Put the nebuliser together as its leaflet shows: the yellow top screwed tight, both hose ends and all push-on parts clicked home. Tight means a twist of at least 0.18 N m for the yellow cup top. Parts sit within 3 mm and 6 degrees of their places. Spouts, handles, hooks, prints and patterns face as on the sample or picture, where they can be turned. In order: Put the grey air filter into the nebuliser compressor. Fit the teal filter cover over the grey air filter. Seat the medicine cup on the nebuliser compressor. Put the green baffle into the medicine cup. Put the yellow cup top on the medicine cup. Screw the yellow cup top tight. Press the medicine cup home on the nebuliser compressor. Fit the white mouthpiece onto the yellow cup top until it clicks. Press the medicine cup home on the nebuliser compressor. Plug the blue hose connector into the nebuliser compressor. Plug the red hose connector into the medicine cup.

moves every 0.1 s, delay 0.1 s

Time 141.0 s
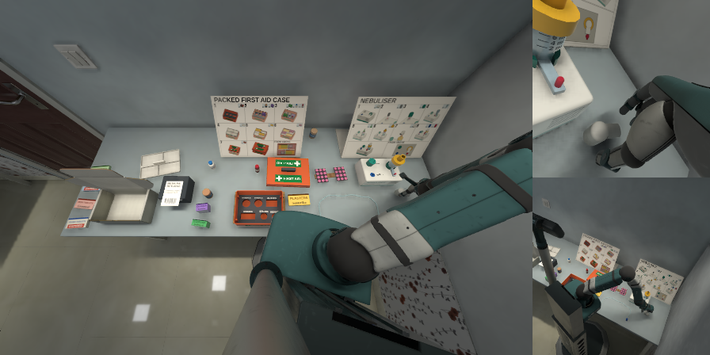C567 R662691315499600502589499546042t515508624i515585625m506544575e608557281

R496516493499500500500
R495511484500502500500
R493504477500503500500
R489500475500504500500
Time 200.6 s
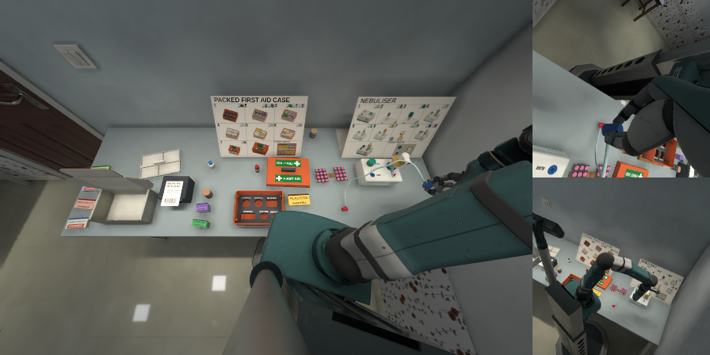C567 R631630299484589542466535413004t516533624i516559625m507545563e577532264

R505476508508484497500
R506478508508484497500
R506479508508483496500
R506481508508483496500
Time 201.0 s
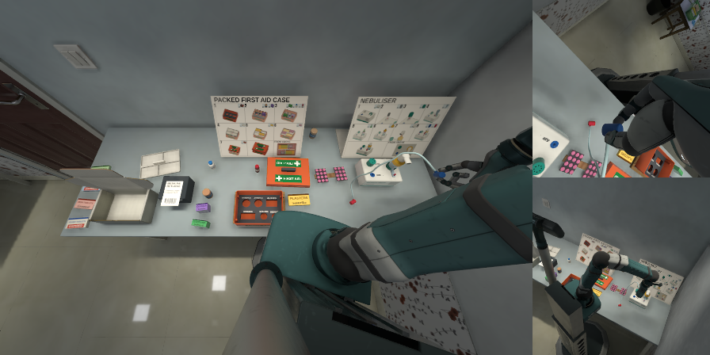C567 R633619303477584548490548413004t516533624i516559625m507545563e572530261

R507483508507484496500
R508486509507484496500
R508487509506483495500
R508488508506483495500
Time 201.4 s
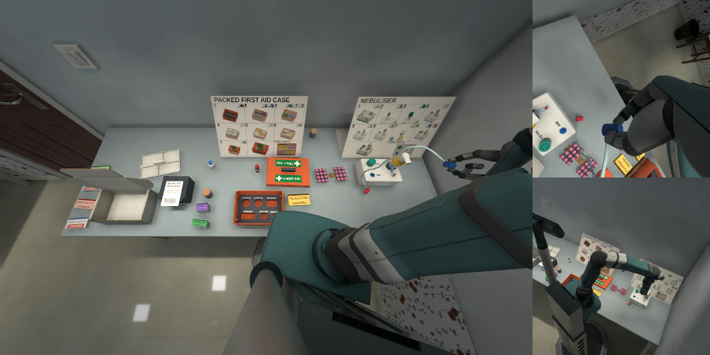C567 R635612307470581550515556419004t516533624i516559625m507545563e570529260

R508490508506483495500
R509492509505483495500
R509493510505483495500
R508494510505483494500
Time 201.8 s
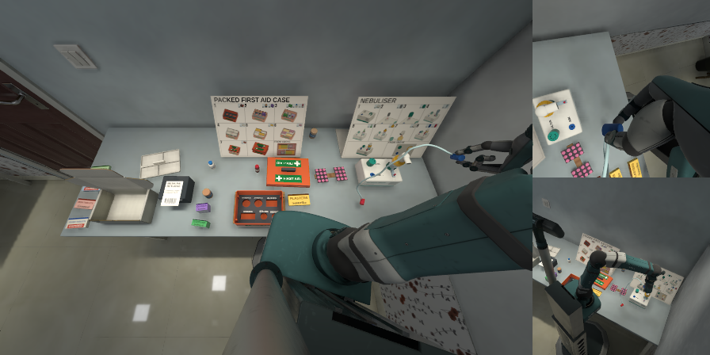C567 R639608311463580548540560431004t516533624i516559625m507545563e569529259

R508495509504483494500
R509495509504483494500
R509497510503483494500
R509498510503483493500
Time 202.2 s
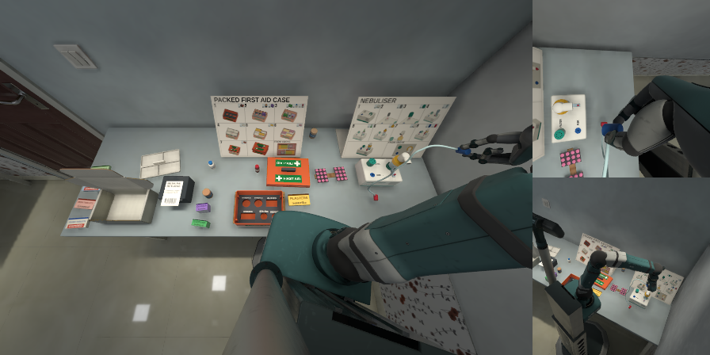C567 R643606315458580542561559447004t516533624i516559625m507545563e569529260

R508498510503483493500
R508498510502483493500
R508499510502483493500
R508499510502483493500
